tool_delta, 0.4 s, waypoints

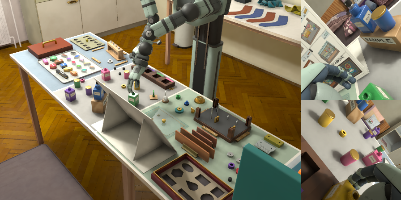R -65 887 1737, -1 100 0, -75 0 -66, 34, tips 13 14 105, 20 60 105, 5 60 105, -8 36 46. L -79 847 1374, 0 100 -1, 48 0 88, 52, tips 13 -7 105, 20 -72 106, 5 -72 105, -8 -34 55. Base. Camera 942, 0 56 83, 100 0 0

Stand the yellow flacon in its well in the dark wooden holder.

R500500499500500500506t500496500i500504500m500504500r500500500 L500500500500500500499t500500500i500500500m500501500r500500500 B500500500
